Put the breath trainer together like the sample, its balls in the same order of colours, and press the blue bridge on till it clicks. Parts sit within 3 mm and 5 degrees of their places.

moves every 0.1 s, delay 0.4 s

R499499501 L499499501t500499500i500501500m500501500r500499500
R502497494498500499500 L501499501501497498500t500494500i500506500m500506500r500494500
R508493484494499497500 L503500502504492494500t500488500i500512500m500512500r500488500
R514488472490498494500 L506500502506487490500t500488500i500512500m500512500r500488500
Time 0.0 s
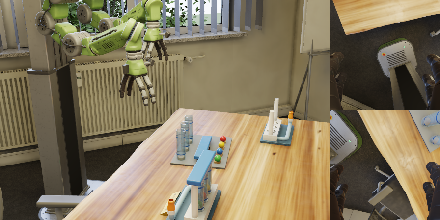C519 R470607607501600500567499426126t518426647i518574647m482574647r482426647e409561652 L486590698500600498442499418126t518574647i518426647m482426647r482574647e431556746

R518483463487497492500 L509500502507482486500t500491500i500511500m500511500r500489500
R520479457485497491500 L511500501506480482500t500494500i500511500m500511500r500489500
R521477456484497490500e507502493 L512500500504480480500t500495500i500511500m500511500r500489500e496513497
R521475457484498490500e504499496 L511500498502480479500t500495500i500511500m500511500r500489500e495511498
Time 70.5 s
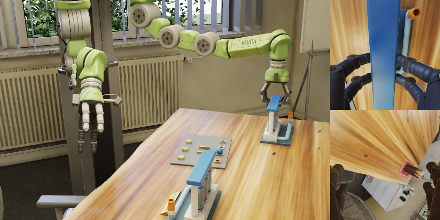C519 R445602496504570429529431433126t518426647i518574647m482574647r482426647e422593605 L611624635500600501592500461032t519522644i518473645m482474644r482522644e545569672

L498496501
L498495501
hold
hold
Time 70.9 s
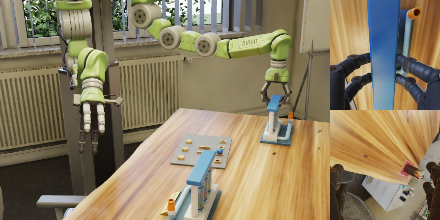C519 R446602496503570429529432433126t518426647i518574647m482574647r482426647e422594605 L611624635499600501592501461032t519522644i518473645m482474645r482522644e545569672

Lt500476490i500537484m500536484r500465484
Lt500499500i500501500m500501500r500499500
Lt500501500i500499500m500499500r500501500
Lt500501500i500499500m500499500
Lt500501499i500499499m500499499r500500499
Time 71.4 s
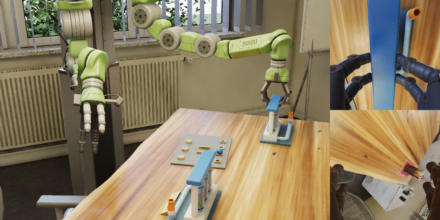C519 R446602496503571429529432433126t518426647i518574647m482574647r482426647e422594605 L611624635499600501592501461032t519522644i518474645m482474645r482523644e544570672

Lt500502500i500499500m500499500r500501500
Lt500509500i500493500m500493500r500509500
Lt500510501i500492501m500492501r500512501
Lt500508501i500495501m500494501r500510501
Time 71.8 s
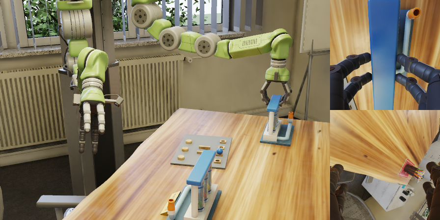C519 R446602496503570429529432433126t518426647i518574647m482574647r482426647e422593605 L611623635499600501592501461038t519524645i518471646m482471646r482525645e545569672

L499500501r500505501
L499494501
L499483501t500501501
L497471502r500499500
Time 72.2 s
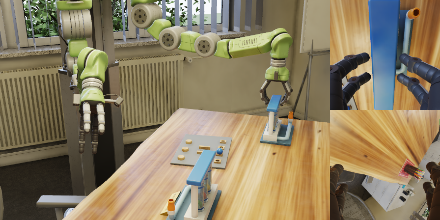C519 R446602496504570429529432433126t518426647i518574647m482574647r482426647e422593605 L611623635499600501592501461053t519533645i518465646m482465646r482534646e545569672

L494462504
L487460507
Re501501499 L480465511e488488506
L477474513
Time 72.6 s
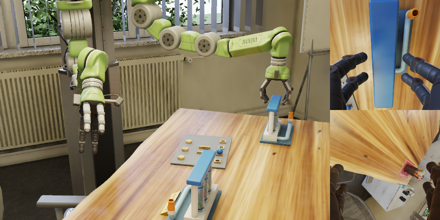C519 R446602496503570429529432433126t518426647i518574647m482574647r482426647e422593605 L611619635499600501592501461055t519536646i518464647m482464646r482537646e545566672

L480482512
L485491509
hold
L498499502
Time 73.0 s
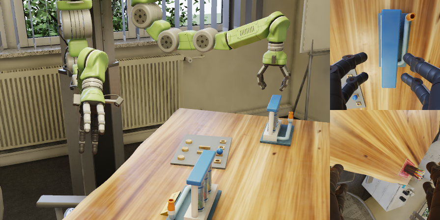C519 R446602496504570429529431433126t518426647i518574647m482574647r482426647e422594605 L606604638500600501592500462056t519536647i518464647m482464646r482536646e540562674

hold
hold
hold
hold
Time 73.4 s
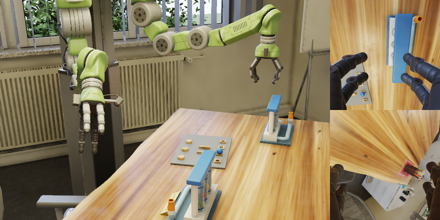C519 R445602496504570429529432433126t518426647i518574647m482574647r482426647e422594605 L601601640500600501592501461056t519536647i518464647m482464646r482536646e538562676

L497500501
hold
hold
hold
hold
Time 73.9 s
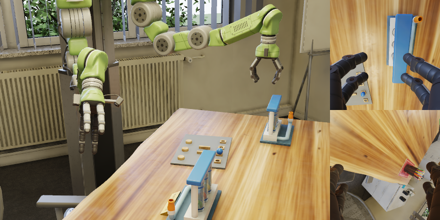C519 R446602496504570429529431433126t518426647i518574647m482574647r482426647e422594605 L601601640499600501592501461056t519536647i518464647m482464646r482536646e538561676

hold
hold
hold
hold
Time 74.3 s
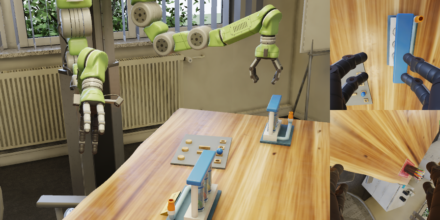C519 R446602496504570429529432433126t518426647i518574647m482574647r482426647e422594605 L601601640499600501592501461056t519536647i518464647m482464646r482536646e537562676

hold
hold
hold
hold
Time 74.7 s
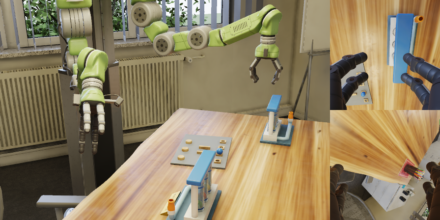C519 R446602496504570429529432433126t518426647i518574647m482574647r482426647e422594605 L601601640499600501592501461056t519536647i518464647m482464646r482536646e537562676

done
